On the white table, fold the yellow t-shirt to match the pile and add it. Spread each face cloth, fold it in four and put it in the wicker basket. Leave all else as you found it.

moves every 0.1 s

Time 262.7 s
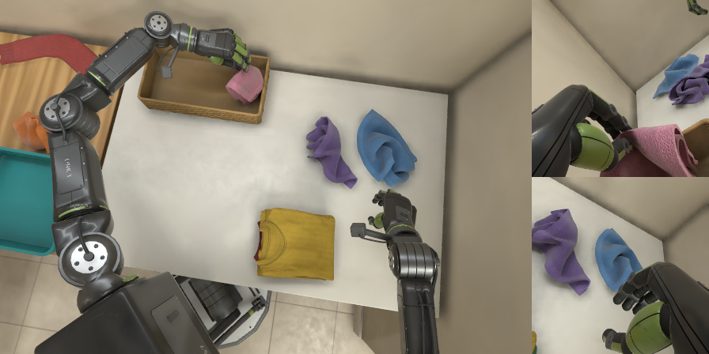C580 R564687267493600503537500593033t515523624i521571625m504571625r488571621l473573609e554634165 L479684365556583498418556513002t516460623i522443627m505443626r487451623l473450610e389652312

hold
hold
hold
hold
hold
hold
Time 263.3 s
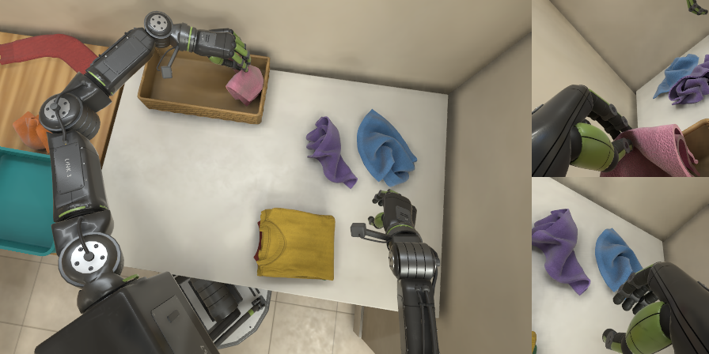C580 R564687267493600503537500593033t515523624i521571625m504571625r488571621l473573609e554634165 L479684365556583498418556513002t516460623i522443627m505443626r487451623l473450610e389652312

hold
L498500499
L495503500
L491505500
L489506500e497508498
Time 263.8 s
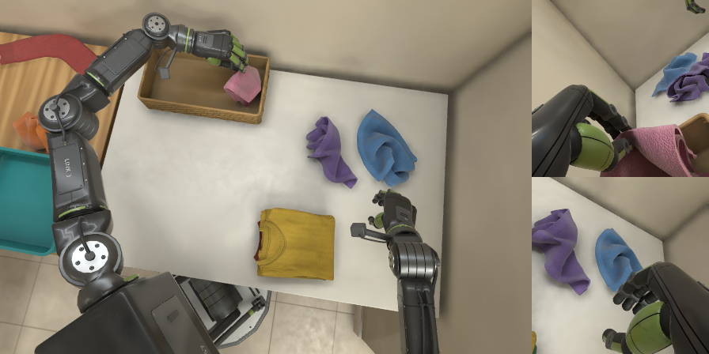C580 R564687267493600503537500593033t515523624i521571625m504571625r488571621l473573609e554634165 L478685365556583498418556513002t516460623i522443627m505443626r487451623l473450610e389652312

L486506501
L485507501
L484503502
L484502501e496506498
L482501501499501501500e498506499
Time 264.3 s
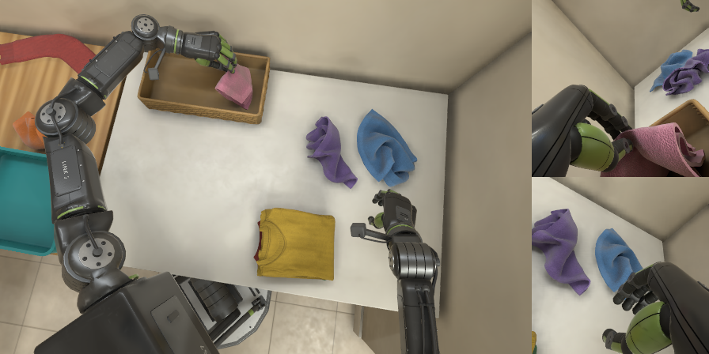C580 R564687267493600503537500593033t515523624i521571625m504571625r488571621l473573609e554634165 L469689367556583498418556513002t516460623i522443627m505443626r487451623l473450610e386654310

L482502501499501502500e497504497
L482500502500500502500e496501498
L482500502500500502500e497500499
L482499501500500502500
L482500501500500503500t507455470
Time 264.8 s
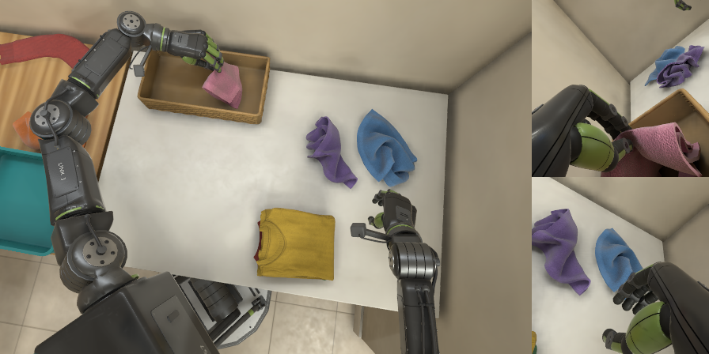C580 R564687267493600503537500593033t515523624i521571625m504571625r488571621l473573609e554634165 L459690368553585497416553513002t516460623i522443627m505443626r487451623l473450610e383654309

L482501501500500503500
L483502502500500503500
L483503501500501503500
L484504501500501503500
L484504501500500504500
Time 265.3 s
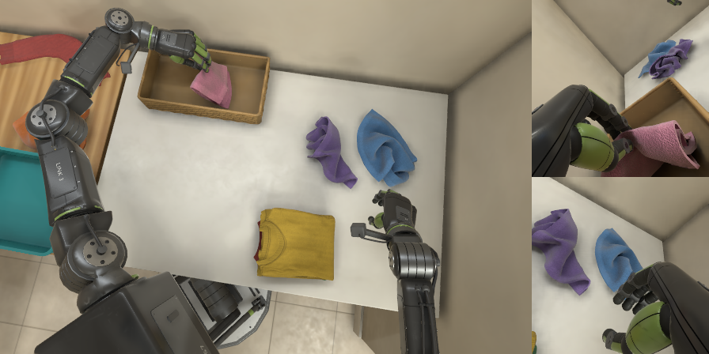C580 R564687267493600503537500593033t515523624i521571625m504571625r488571621l473573609e554634165 L451692370548587497414548514002t516460624i522443627m505443626r487451623l473450610e382653309

L484505501500500504500
L484506501500500504500
L485508501500501505500
L485508501501500505500
L486508500501500505500
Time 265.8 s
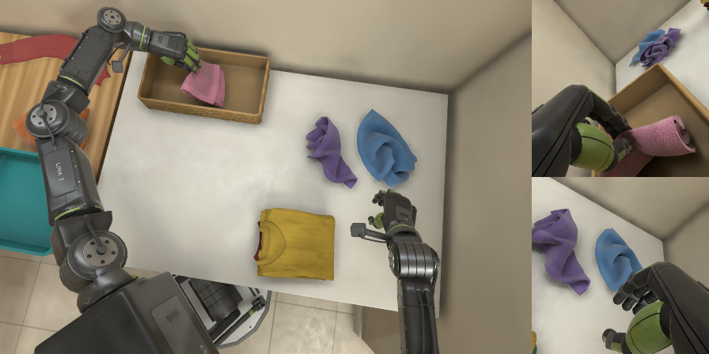C580 R564687267493600503537500593033t515523624i521571625m504571625r488571621l473573609e554634165 L441697371540591497410540514002t516461624i522443627m505443626r487451623l473450610e382653309

L486507501501500506500
L487508501501500506500
L487509500501500505500
L487510500501500506500
L488511500501500506500
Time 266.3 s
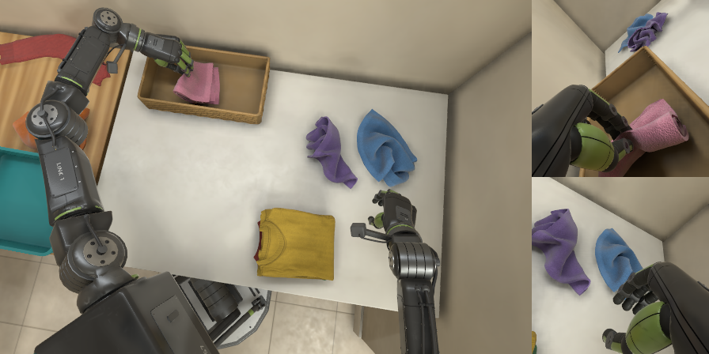C580 R564687267493600503537500593033t515523624i521571625m504571625r488571621l473573609e554634165 L434703372531595498406531515002t516461624i522444627m505444626r487451623l473450610e382653309

L488511500501500506500
L488512500501500507500
L489511500502500507500
L489511500502500506500
L489511500501500506500
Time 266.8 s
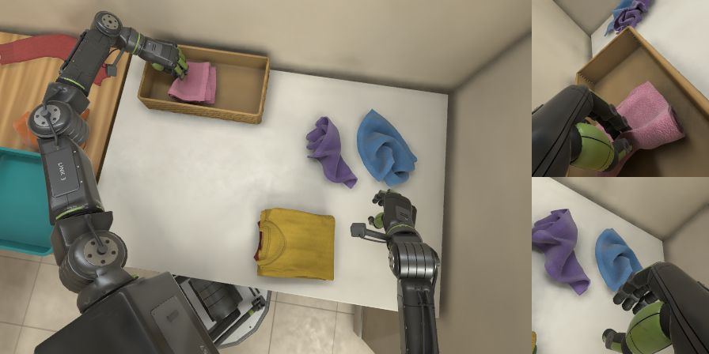C580 R564687267493600503537500593033t515523624i521571625m504571625r488571621l473573609e554634165 L427710373520598500403520516002t516461624i522444627m505444626r487451623l473450610e382654309

L490511500501500506500
L492510500501500505500
L494508499501500504500
L496505499501500503500
hold
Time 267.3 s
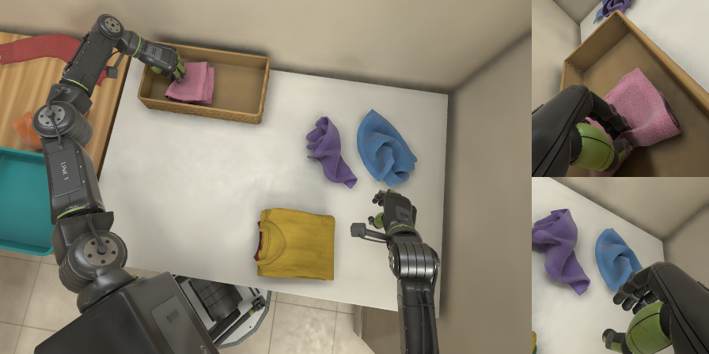C580 R564687267493600503537500593033t515523624i521571625m504571625r488571621l473573609e554634165 L424715374513599502402512516002t516461624i522444626m505444626r487451623l473450610e383656309

hold
L499499498
hold
L500498498
L501495498500500500500
L502491498
L504487498500500499500
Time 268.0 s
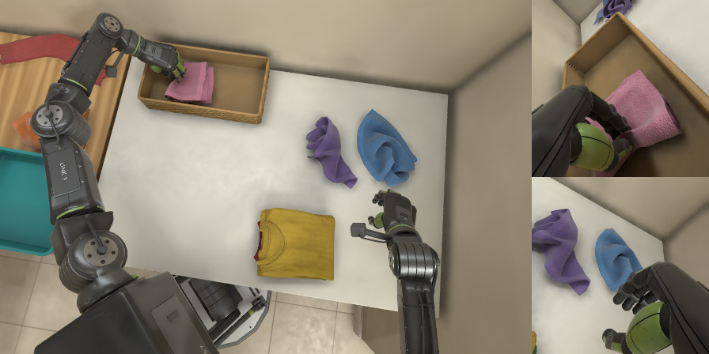C580 R564687267493600503537500593033t515523624i521571625m504571625r488571621l473573609e554634165 L424713374513599501402513516002t516461624i522444626m505444626r487451623l473450610e383655309

L506484497500500498500
L508480497500500497500
L509476497500500497500
L512473497499500496500
L514472496499499496500
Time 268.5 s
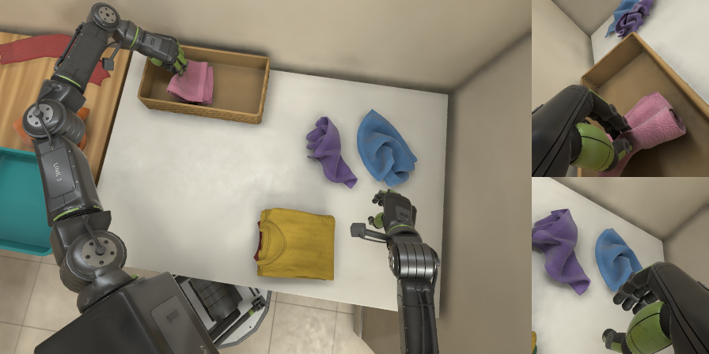C580 R564687267493600503537500593033t515523624i521571625m504571625r488571621l473573609e554634165 L430702373519598500403519516002t516461624i522444627m505444626r487451623l473450610e381652309

L516470496499499495500
L517468495500500495500
L520468495500500495500
L521468495500500495500
L522470495500500495500
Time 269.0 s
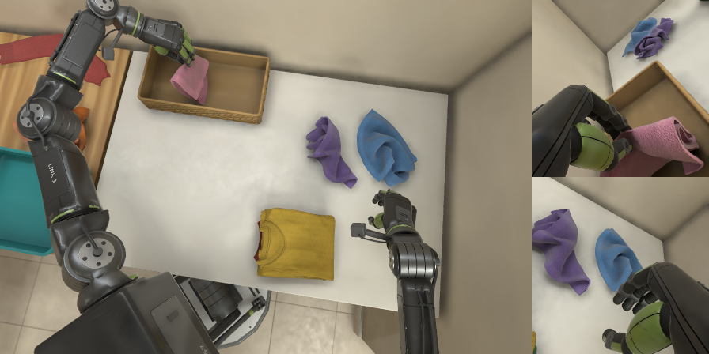C580 R564687266493600503537500593033t515523624i521571625m504571625r488571621l473573609e554634165 L440686371528596500405527516002t516461624i522444627m505444626r487451623l473450610e380649309

L524471494500500495500
L525473494500500496500
L526475494500499496500
L527479494500499496500e508499504
L528482494500500496500e510498504
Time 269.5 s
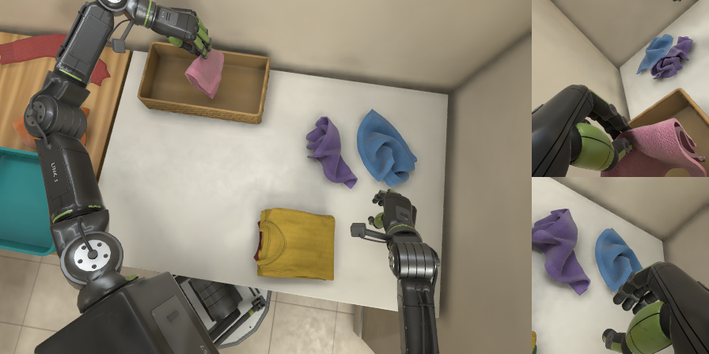C580 R564687267493600503537500593033t515523624i521571625m504571625r488571621l473573609e554634165 L455673369534594499407534515002t516460624i522443627m505444626r487451623l473450610e383649310

L529483494500500497500e513500505
L531484493501499497500e514504506
L533486492501499497500e515505506
L534487492501500497500e518504506
L535488493500500497500e520504505
